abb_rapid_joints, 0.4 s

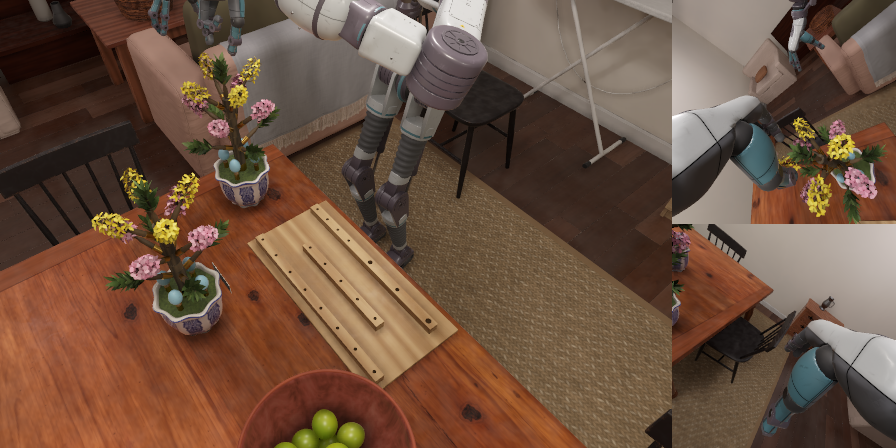R joints -23 67 43 129 65 -73 24, 469 -506 1113, 0 0 -100, 100 0 0, 119, tips 21 -14 152, 30 130 154, 6 130 155. L joints 101 38 -72 116 86 -69 -6, 588 -33 1282, 26 6 -96, -17 98 1, 34, tips 21 -20 153, 21 -96 154, 9 -54 93. Torso joints 551. Base. Camera 1083 948 1866, -42 -50 -76, -75 66 -1
T_ROB_R: MoveAbsJ [-23.3,67.3,43.2,129.4,65.0,-72.8,23.5], vmax, fine, tool0;
T_ROB_R: g_MoveTo 119.0;
T_ROB_R: Set_thumb [21.3,-13.6,151.9];
T_ROB_R: Set_index [30.0,129.6,153.6];
T_ROB_R: Set_middle [5.7,130.3,154.5];
T_ROB_L: MoveAbsJ [101.3,38.5,-72.1,116.3,85.9,-68.9,-5.6], vmax, fine, tool0;
T_ROB_L: g_MoveTo 34.0;
T_ROB_L: Set_thumb [21.4,-20.5,152.9];
T_ROB_L: Set_index [21.4,-95.8,154.5];
T_ROB_L: Set_middle [8.9,-54.0,92.8];
Set_torso [550.7];
Set_base [0.0,0.0,0.0];

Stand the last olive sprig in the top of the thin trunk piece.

T_ROB_R: MoveAbsJ [-23.2,67.2,43.5,129.4,65.1,-72.9,23.4], vmax, fine, tool0;
T_ROB_L: MoveAbsJ [101.5,50.8,-68.6,123.3,93.1,-70.0,-10.5], vmax, fine, tool0;
T_ROB_L: g_MoveTo 57.6;
T_ROB_L: Set_thumb [21.3,-3.7,153.0];
T_ROB_L: Set_index [21.4,-112.7,154.5];
T_ROB_L: Set_middle [8.9,-54.0,93.1];
Set_torso [549.6];
Set_base [0.0,0.2,0.0];
